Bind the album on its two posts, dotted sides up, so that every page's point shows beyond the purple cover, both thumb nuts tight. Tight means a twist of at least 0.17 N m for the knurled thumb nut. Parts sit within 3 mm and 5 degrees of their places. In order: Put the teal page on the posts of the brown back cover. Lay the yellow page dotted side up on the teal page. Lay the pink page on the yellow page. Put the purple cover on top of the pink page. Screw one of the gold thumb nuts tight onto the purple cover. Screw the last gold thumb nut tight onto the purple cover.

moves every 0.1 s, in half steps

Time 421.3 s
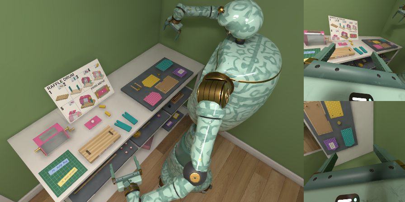C549 R540690581480594527427467559110e622636553 L473732345464508593593503536110e549687316

R500540500e501542502 L500540500e499540498
R500542500e501544502 L500542500e497540499
R500540500e501544502 L500542500e499538498
R500544500e501544502 L500542500e497540499
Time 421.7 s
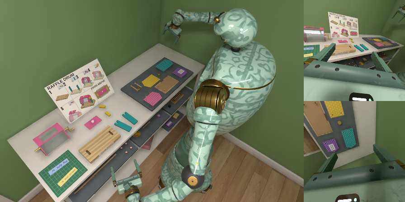C549 R540699581480594527427467559110e622645553 L473741345464508593593503536110e548696315

R500542500e501544502 L502542499e500540500
R500540500e501542502 L502540499e502540499
R500540500e501544502 L500540500e499540498
R500540500e501544502 L500540500e499538498
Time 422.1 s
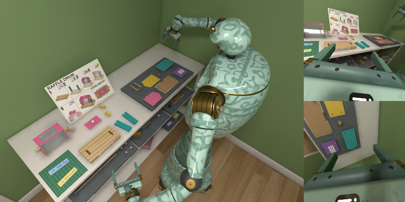C549 R539708581480594527427467559110e622655554 L473750345464508593593503536110e548705315

R500542500e501544502 L500542500e498540501
R500540500e501542502 L500542500e498540501
R500542500e502542503 L500542500e497540499
R501542502e502544503 L502542499e499538498
